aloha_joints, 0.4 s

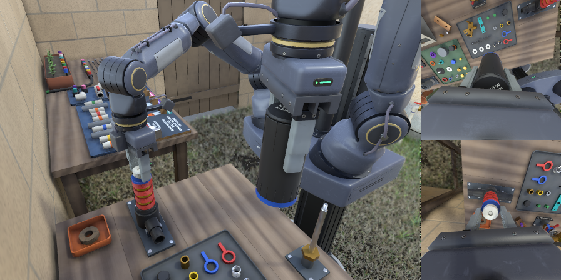R joints -16 61 18 52 -34 80 23, 598 -4 180, 0 0 -100, -21 98 0, 43. L joints -40 22 -54 73 -2 89 146, 469 294 371, 0 0 -100, -38 -93 0, 57. Torso joints 575. Base. Camera 694 496 556, -42 -74 -52, -87 49 0
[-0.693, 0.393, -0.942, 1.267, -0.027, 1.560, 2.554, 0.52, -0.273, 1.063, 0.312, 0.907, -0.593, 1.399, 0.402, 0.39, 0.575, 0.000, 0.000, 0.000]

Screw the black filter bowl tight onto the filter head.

[-0.693, 0.393, -0.942, 1.268, -0.027, 1.559, 2.555, 0.43, -0.214, 1.088, 0.466, 0.905, -0.726, 1.440, -0.437, 0.39, 0.575, 0.000, 0.000, 0.000]
